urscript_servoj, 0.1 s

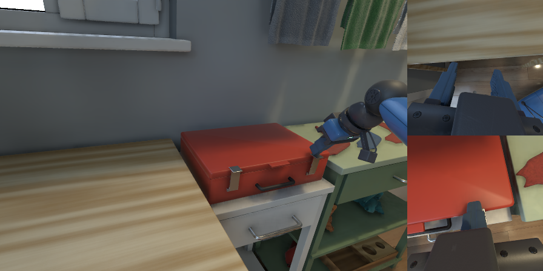R joints 40 25 85 6 -75 -10, 566 -598 820, 50 -29 -81, -50 -87 0, 0. L joints 3 -1 133 11 -97 -44, 494 200 881, 57 -17 -81, -62 -73 -29, 55. Torso joints 577. Base. Camera 447 63 1103, 57 -71 -41, -76 -64 5
servoj([0.7037, 0.4285, 1.4831, 0.1076, -1.3065, -0.1762]) # right
rq_move(255) # right
servoj([0.0591, -0.0178, 2.3146, 0.1979, -1.6966, -0.7672]) # left
rq_move(106) # left
set_torso([0.577])
set_base([0.000, 0.000, 0.0000])

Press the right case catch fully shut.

servoj([0.7007, 0.4469, 1.3975, 0.1079, -1.2499, -0.1796]) # right
servoj([0.0591, -0.0171, 2.3152, 0.1979, -1.6975, -0.7671]) # left
set_torso([0.576])
